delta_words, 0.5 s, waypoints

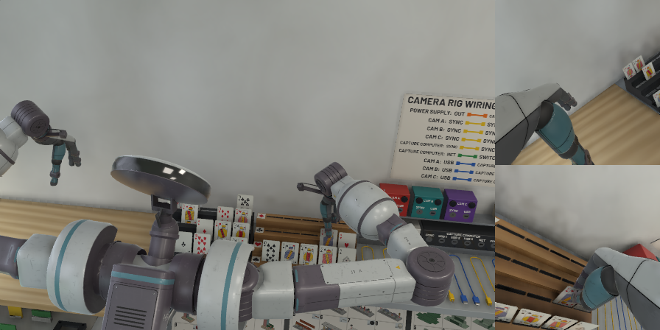R 319 1005 1580, 4 98 -18, 35 15 92, 0, tips 21 48 153, 25 65 155, 9 54 86. L -563 812 1586, 0 100 0, -20 0 -98, 119, tips 21 14 152, 30 -130 154, 6 -130 154. Camera 1117, 2 44 90, 100 -4 0

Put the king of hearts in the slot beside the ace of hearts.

R down 9 near 3t500500500i500499500m500500500 L right 0
